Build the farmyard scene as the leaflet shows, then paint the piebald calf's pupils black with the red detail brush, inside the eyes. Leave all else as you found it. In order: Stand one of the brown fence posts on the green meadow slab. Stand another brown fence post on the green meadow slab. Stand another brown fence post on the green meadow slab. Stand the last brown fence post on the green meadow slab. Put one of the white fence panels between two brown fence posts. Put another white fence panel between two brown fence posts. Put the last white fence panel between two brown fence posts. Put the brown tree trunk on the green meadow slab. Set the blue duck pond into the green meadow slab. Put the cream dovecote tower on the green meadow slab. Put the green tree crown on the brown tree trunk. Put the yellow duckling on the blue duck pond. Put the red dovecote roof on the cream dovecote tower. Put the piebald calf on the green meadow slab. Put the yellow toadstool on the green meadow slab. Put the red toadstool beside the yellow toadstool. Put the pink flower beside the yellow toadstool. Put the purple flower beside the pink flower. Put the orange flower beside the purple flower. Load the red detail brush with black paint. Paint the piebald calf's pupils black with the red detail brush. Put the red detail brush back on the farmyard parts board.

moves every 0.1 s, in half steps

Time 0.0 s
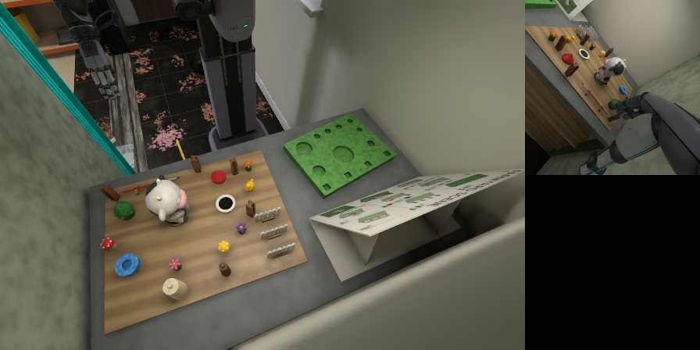C558 R396614399500600500536500407081t513490603i518589604m503590605r489590602e444534444

R502498501
R502494501
R502480501e500482500
R502462501e500464500
R502444501e502450501
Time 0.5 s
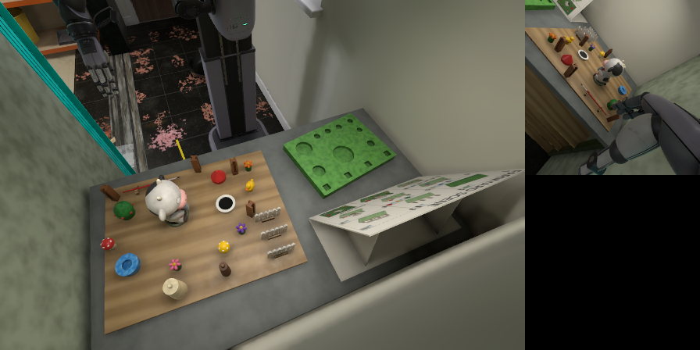C558 R396611399500600500536500407081t513490603i518589604m503590605r489590602e444532444

R502438501e502446501
R502440501e502446501
R502444501e500448500
R502452501e498450499
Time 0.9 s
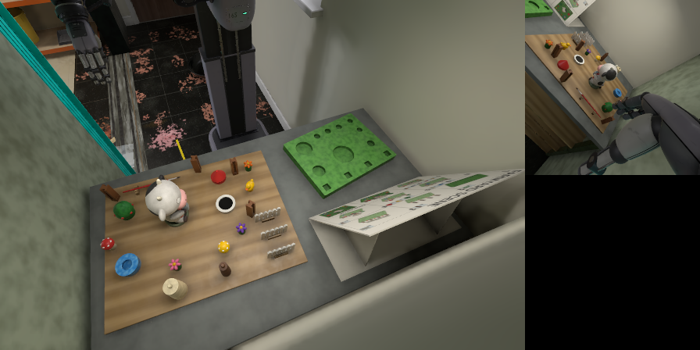C558 R396601399500600500536500407081t513490603i518589604m503590605r489590602e445523445

R502464501e495454496
hold
hold
hold
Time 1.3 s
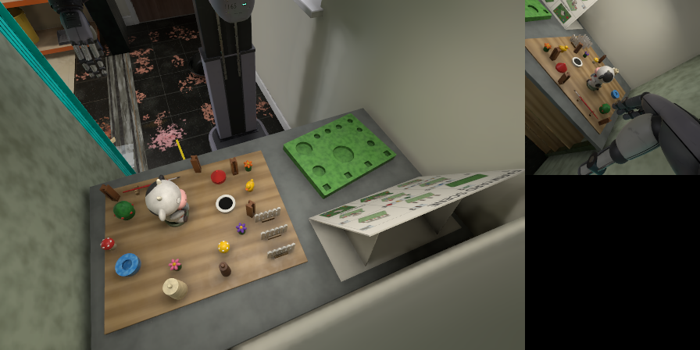C558 R396596399500600500536500407081t513490603i518589604m503590605r489590602e444517444

hold
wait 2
Rr500496501
Ri501500500m501500500r500476499
Ri502500500r501450481
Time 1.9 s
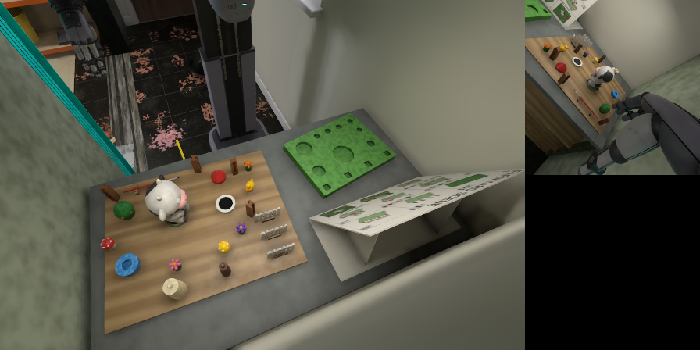C558 R395596399500600500536500407081t513490603i518589604m503590605r489587603e444517444

Rm502500500r502452459
Rr503473457
Rr501494473
Rr500501491
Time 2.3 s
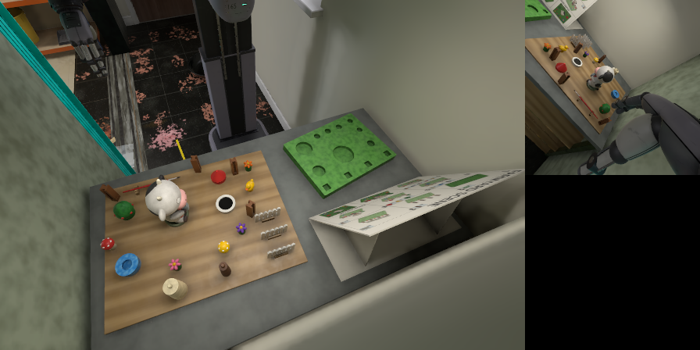C558 R395596399500600500536500407081t513490603i520589604m505590605r492534558e444517444

Rr500500497
R516498492t500506501i500491501m500493500
R547498470501504496500t500512501i500485501m500488500
R581498448502508491500t500513501i500487500m500488500
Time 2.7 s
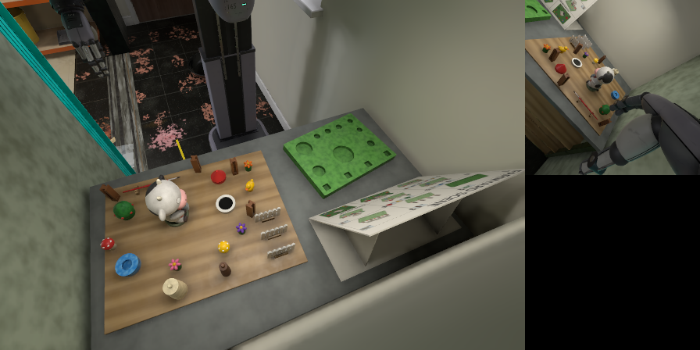C558 R398596397501600500535500406073t513496604i520580606m505583605r492534555e446517444

R600498435501510488500t500512500i500489500m500488500
R607498430501510488500t500512500i500488500m500488500
R604498430501510488500t500512500i500495500m500488500
R604502430502510487500t500505500i500495500m500495500
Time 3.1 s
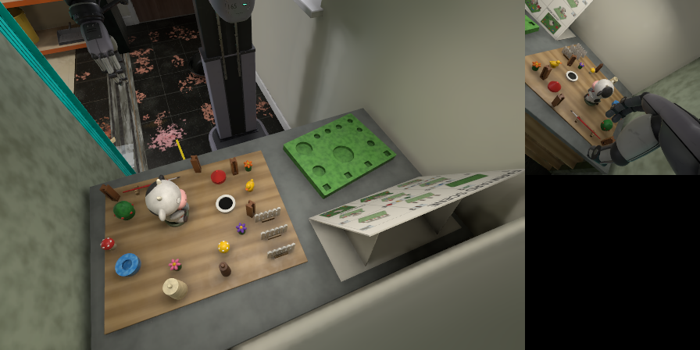C558 R413596386506600501530499405046t513509605i520567605m505569605r492534555e457520443

R603508432501510486500t500504500m500496500
R596524437502510487500t500504499i500496499m500497499
R580556450502510487500t500501500i500499500m500498500
R561586461502510487500t500505500i500497500m500497500
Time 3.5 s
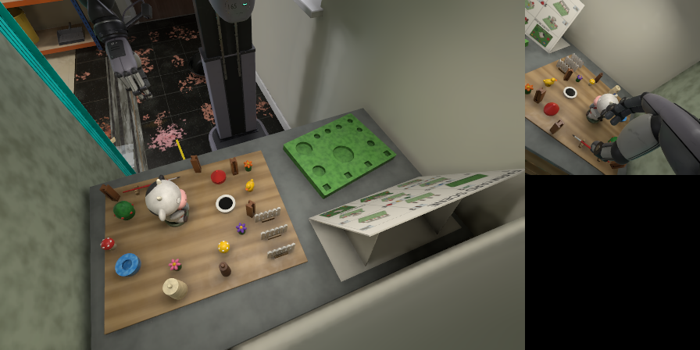C558 R432600373515599502524498403035t513516604i520563605m505563605r492534555e465525440

R547606470502510487500t500499500i500501500m500501500
R540614473502510487500t500499500m500501500
R538616476502510487500
R537616477503510490500
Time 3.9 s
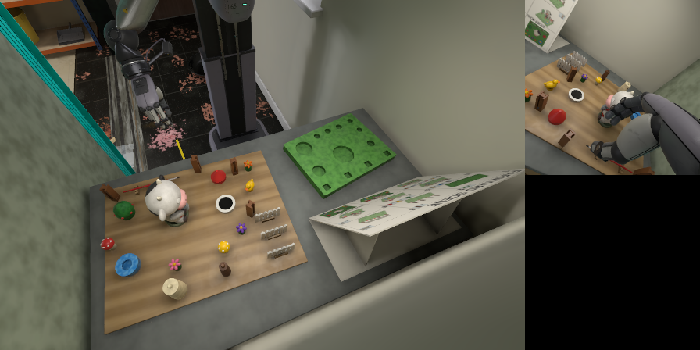C558 R439617368523597503518499402035t513515604i520563605m505564605r492534555e464534431

R538616479503510490500
R537616477503510490500
R532618481503510490500
R525602486500506493500
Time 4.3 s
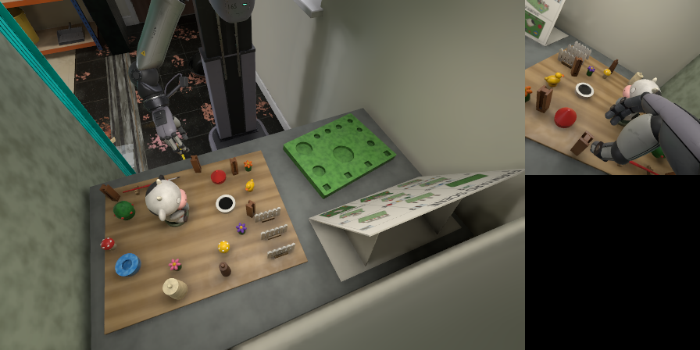C558 R446641363530595504512500401036t513515604i520564605m505564605r492534555e462546423

R515564494499504494500
R508528499
hold
hold
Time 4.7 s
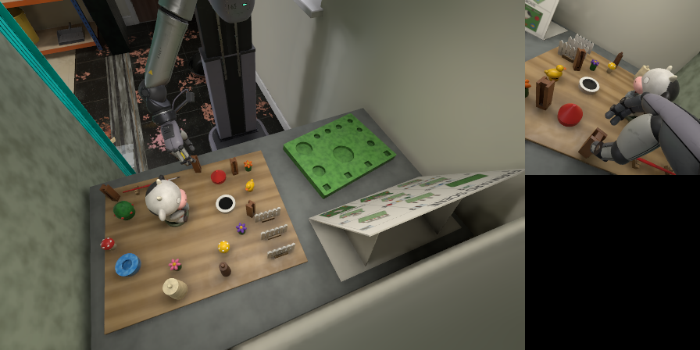C558 R448649362532595503510500401036t513515604i520564605m505564605r492534555e461552420

hold
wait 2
R500496503
R502494504
hold
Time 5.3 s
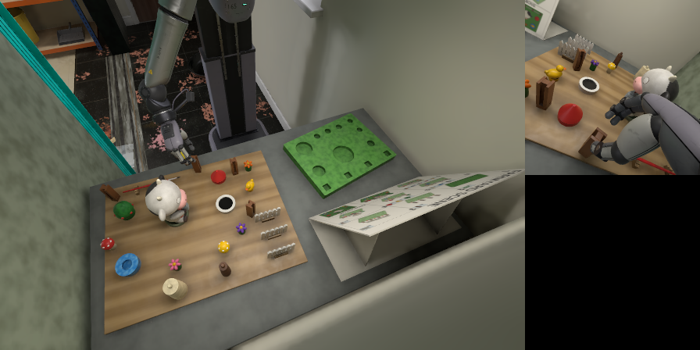C558 R448649362532595503510500401036t513515604i520564605m505564605r492534555e461552420

hold
hold
R500520503502504501500
R500540503502506501500
R500544503
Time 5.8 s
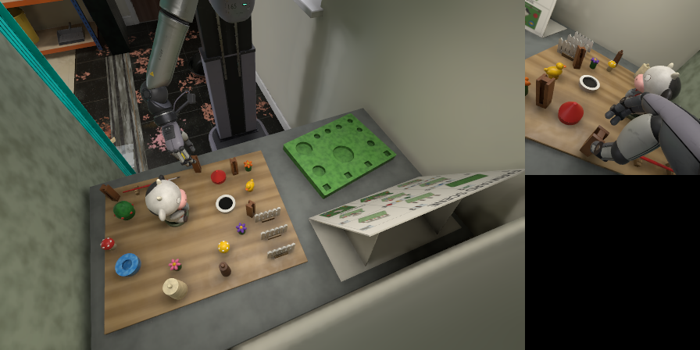C558 R448651363532595503509500400036t513515604i520564605m505564605r492534555e461554419

R500534503
R502518504
hold
hold
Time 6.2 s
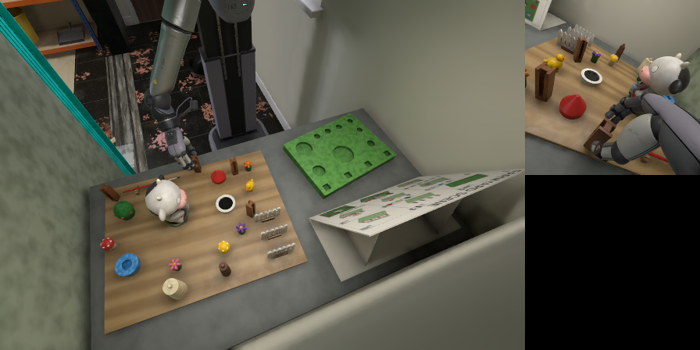C558 R448657363532595503507501400036t513515604i520564605m505564605r492534555e460557418

Rt500504500i500497500m500496500
Rt500505500i500496500m500495500
Ri500496500m500495500
Rt500504500i500496500m500495500
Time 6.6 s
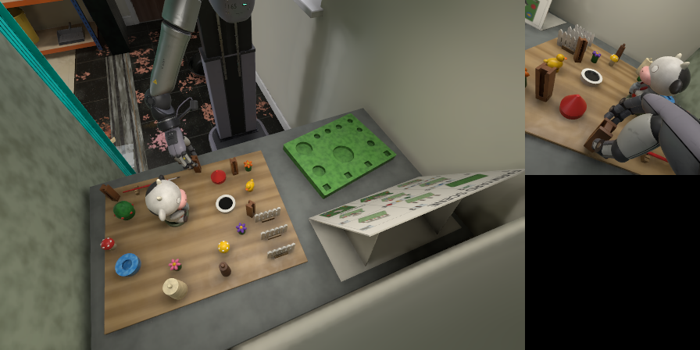C558 R448657363532595503508501400029t513519604i520561605m505560605r492534555e460557418

Rt500504500i500496500m500495500
Rt500504500i500496500m500495500
Rt500504500i500496500m500495500
Rt500504500i500496500m500495500
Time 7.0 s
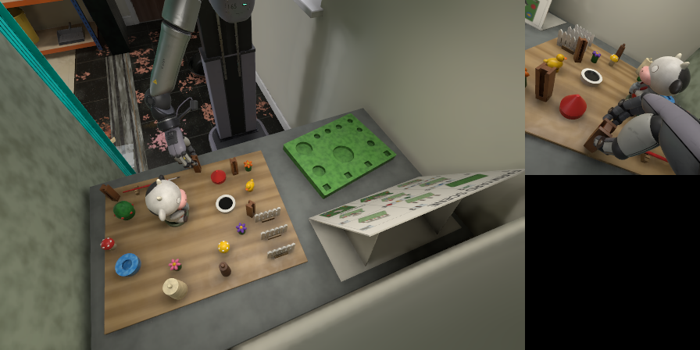C558 R448657363532595503507501400020t513523604i520556605m505554605r492534555e460557418

Rt500499500i500496500m500500499
Ri500498500m500501499
Rt500507499i500500499m500497499
Rt501513497i500498499m500494499r500500498
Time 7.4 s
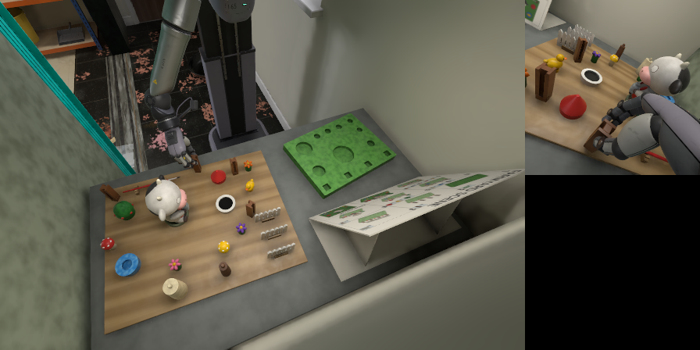C558 R448657363532595503507500400019t513522605i520553605m505553605r492534555e460557418

Rt501515496i499496499m499492498
R500490503i499494499r500500497
R500478503e510488507
R502454501r500500498
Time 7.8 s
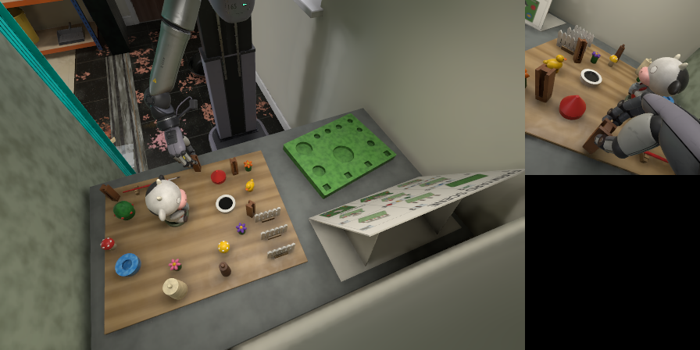C558 R448655363532595503507500400015t513525604i520554605m505552606r492534552e461557418

R502440501r500500498
R502448501
Rr500500498
hold
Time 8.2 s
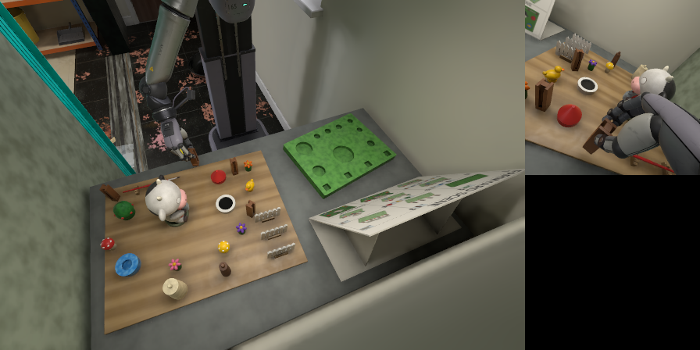C558 R448647363532595503507500400015t513525604i520554605m505552606r492534550e462551421

R502496501m500492496r500501498
hold
hold
R500462503r500501499
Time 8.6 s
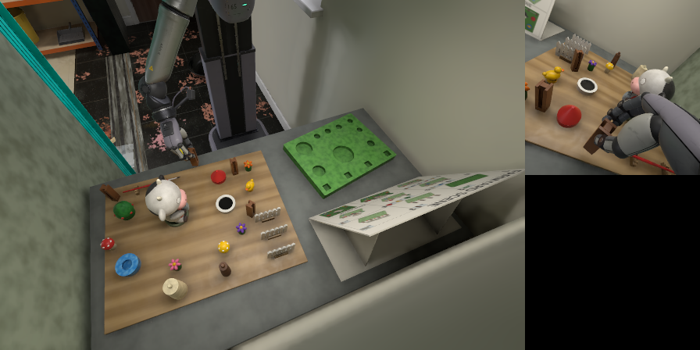C558 R448647363532595503507501400015t513525605i519553605m505552605r492535548e462551421

R500428503
R500402503
R502402504
R500430503
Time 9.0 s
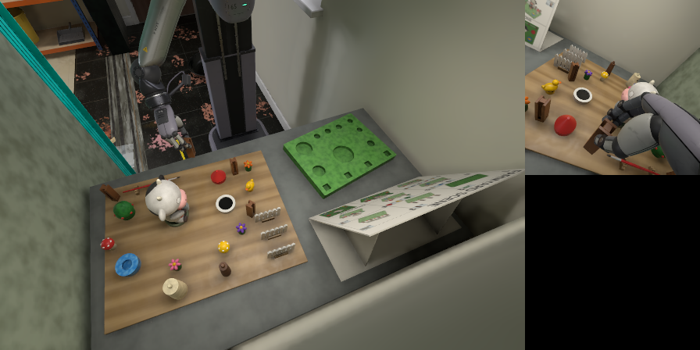C558 R448634363532595503507500400015t513525605i519553605m505552605r492536548e463541426

hold
hold
hold
hold
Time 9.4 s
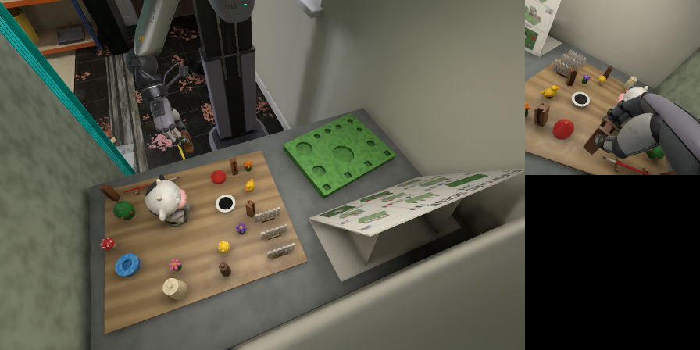C558 R448629363532595503507500400015t513525605i519553605m505552605r492536548e463538428

hold
B500499502
B501498509
B503495518
B504493527
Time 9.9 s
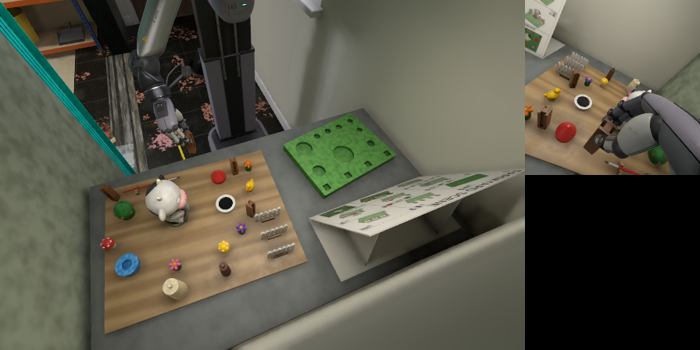C558 R452629362532595504510500401015t513525605i519553605m505552605r492536548e464538427

B506490536
R502498501t499512496r500501499 B507488545
B508486553
B509485559
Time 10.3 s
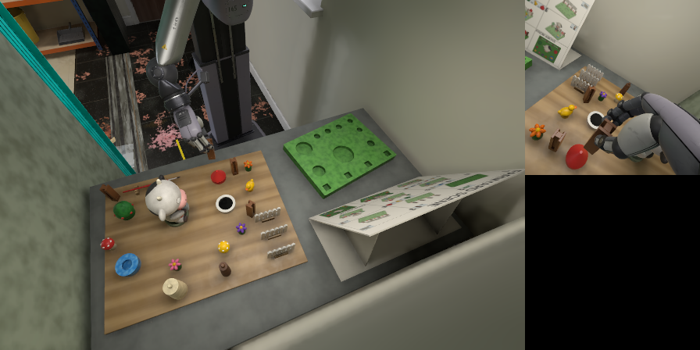C558 R466629356531595507521500402015t513524604i519553605m505552605r492536547e472538422

B510483565
B511482570
B512480574
B513480577
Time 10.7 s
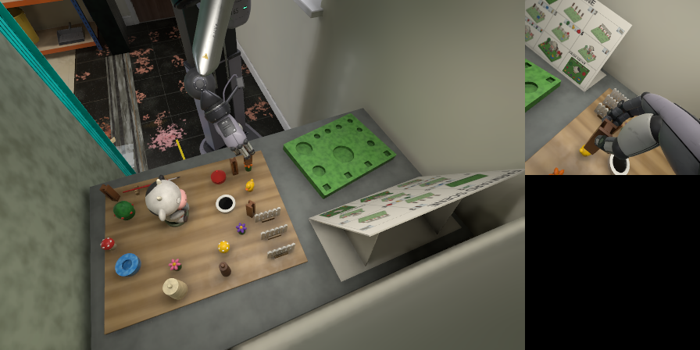C558 R497629351529595514543500410015t512524604i519553605m505552605r492537547e486538416

B513480579
B513479580
B513479580
B512480578
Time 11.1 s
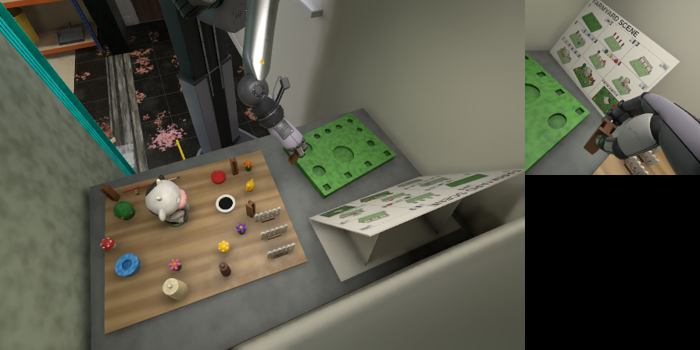C558 R526629352525595520562501421015t512524604i519553605m505552605r492537547e504538414

B512481575
B511481571
Rt501513497 B511483566
B510484560
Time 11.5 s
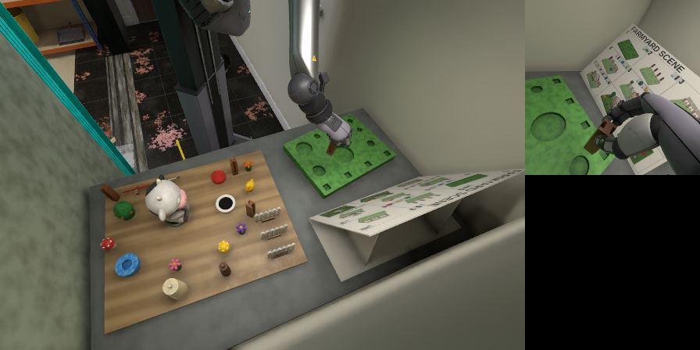C558 R558629362519595526579501439015t512524604i519553605m505552605r492537547e519538416

B508486553
B507488546
B506490538
B504492529
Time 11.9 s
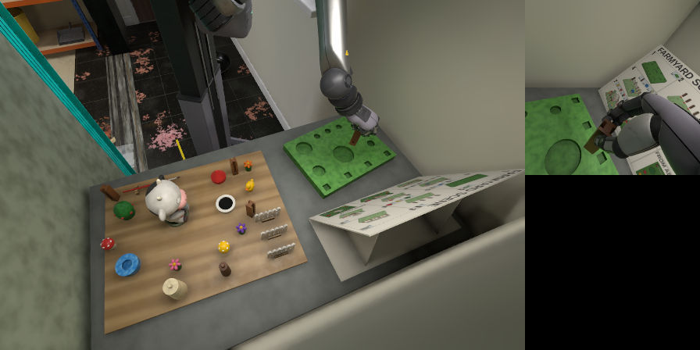C558 R574629370516595528587501450015t512524605i519553605m505552605r492537547e529538419

B503495520
B501497511
hold
hold
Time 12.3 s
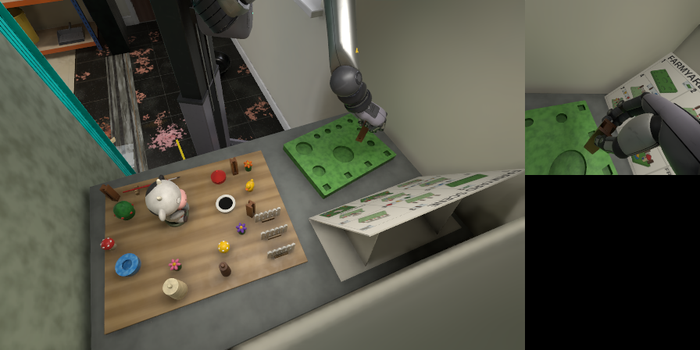C558 R580629374514595529589501455015t512524605i519553605m505552605r492537547e531538420

hold
hold
hold
R516498502500508500500
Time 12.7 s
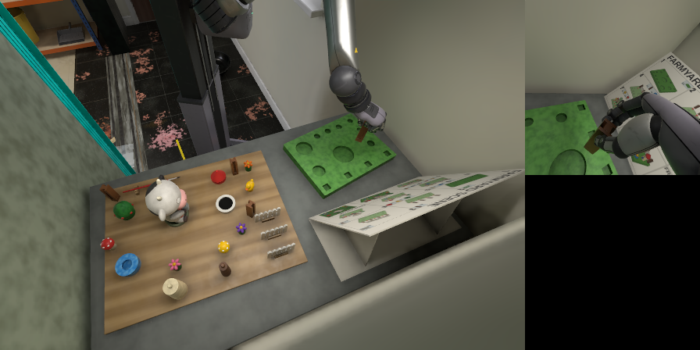C558 R580629374514595529589500455015t512524605i519553605m505552605r492537547e531538420

R533498502498516499500
R546498502497522500500
R555498503497526500500
R576500509498532499500
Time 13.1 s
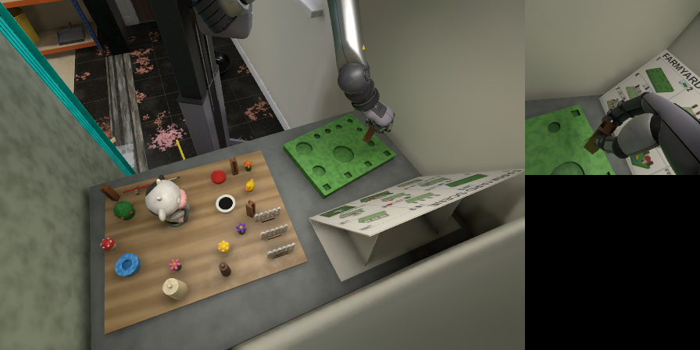C558 R587629373517595526584500445015t512524605i519553605m505552605r492537547e533540422

R598504515498538499500
R605526520497542498500
R599552521498544496500
R583580519498540496500e533582502
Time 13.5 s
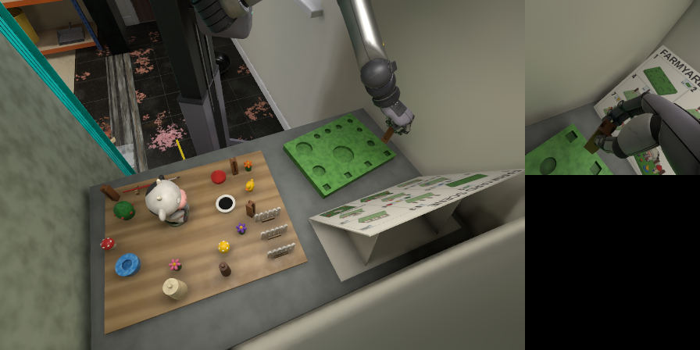C558 R604634376523595521568499427015t512524605i519553605m505552605r492537547e537547425

R565590516501534496500
R540568510500524497500
R519534504
hold
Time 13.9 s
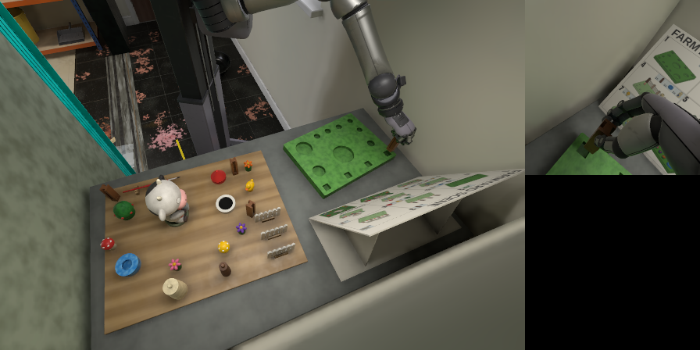C558 R613646377527595517556499417015t512524605i519553605m505552605r492537547e540558422

hold
hold
hold
R498514503504496498500
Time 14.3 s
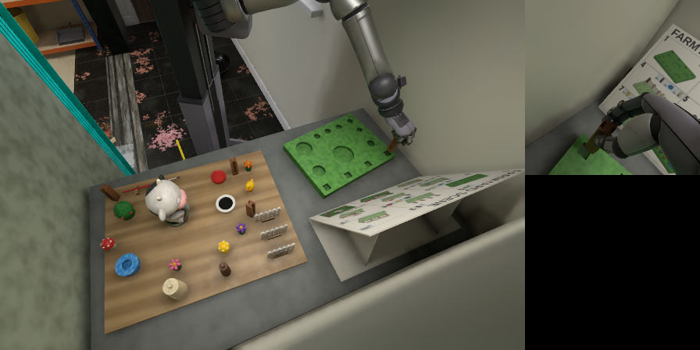C558 R613646377528595516555498417015t512524605i519553605m505552605r492537547e540558422

R499528504510496497500
R499532504
R499526502504498498500
R499520502
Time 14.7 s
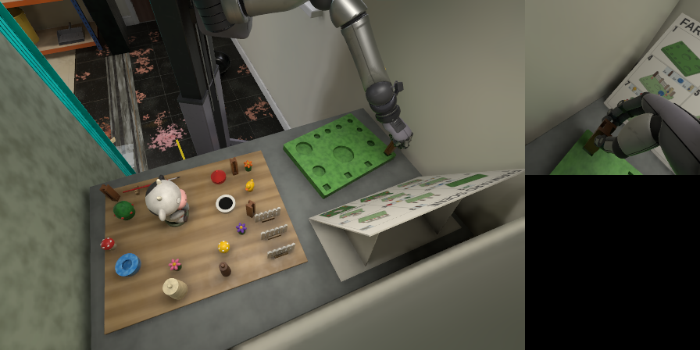C558 R613651377529593521557501418015t512524605i519553605m505552605r492537547e541562422

R498518503
R500516503
R499516502t502513496i499495498m500492497
R499510502
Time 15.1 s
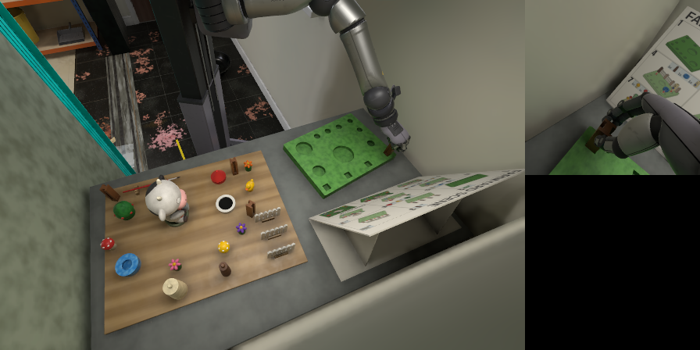C558 R613655378529593521557501418015t513524605i519553605m505552605r492537547e542566422

hold
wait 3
R499500502t500507498i500497499m500496498
Rt499500500i500500501m500499500
Rt500499500i500502500m500502500
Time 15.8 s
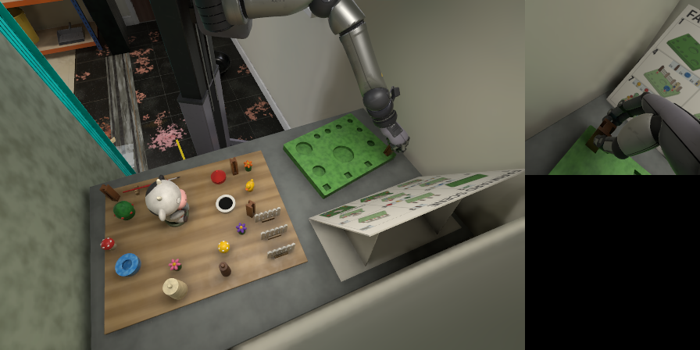C558 R613656378529593521557501418017t513523605i519553605m505552605r492537547e542566422

Rt500498500i500503500m500503500
Rt500497500i500504500m500504500
Rt500493500i500507500m500508500r500499502
Rt500495500i500505500m500507500r500499504
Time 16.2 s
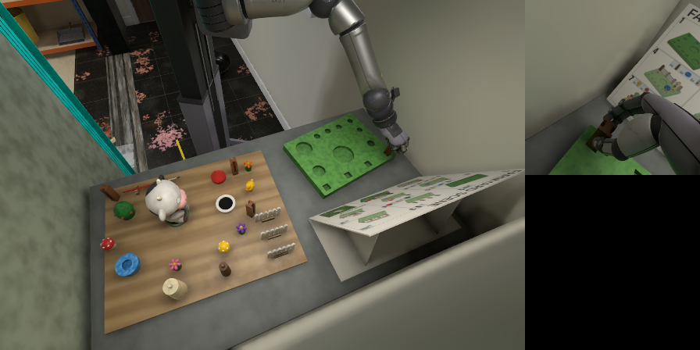C558 R613656378529593521557501418023t513521605i519557605m505556605r492537547e542567422

Rm500505500r500499504
Ri501502500r500499505
Rr500499504
Rr500499504
